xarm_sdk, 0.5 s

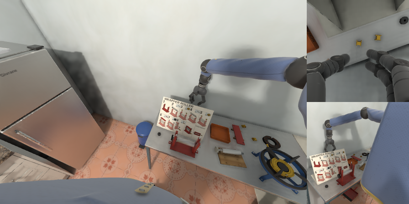R 919 -74 204, -2 -1 -100, 40 91 -2, 35, tips 0 -29 177, 15 28 178, -15 28 178. Camera 136 27 877, 66 28 -70, 38 -92 0
arm.set_servo_cartesian([919.3, -74.0, 203.8, -178.9, -0.7, 156.2])
arm.set_gripper_position(193)
arm.move_thumb(0.0, -29.1, 176.7)
arm.move_index(15.2, 28.0, 177.9)
arm.move_middle(-15.2, 27.9, 178.2)

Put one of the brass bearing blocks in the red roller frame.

arm.set_servo_cartesian([919.7, -72.5, 87.1, -179.2, -0.3, 156.4])
arm.move_thumb(0.0, -29.1, 177.2)
arm.move_index(15.2, 27.6, 178.3)
arm.move_middle(-15.2, 27.7, 178.3)
